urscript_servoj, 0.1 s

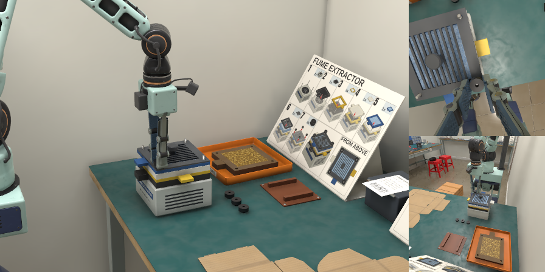R joints -45 19 -52 119 20 50 159, 427 -4 155, 1 0 -100, 4 -100 0, 25. Torso joints 326. Base. Camera -48 -1366 806, 37 85 -38, 92 -39 1
servoj([-0.7812, 0.3334, -0.9111, 2.0836, 0.3479, 0.8728, 2.7753])
rq_move(210)
set_torso([0.326])
set_base([0.000, 0.000, 0.0000])

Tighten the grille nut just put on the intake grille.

servoj([-0.7413, 0.3176, -0.8605, 2.0805, 0.3204, 0.8701, 2.5924])
rq_move(181)
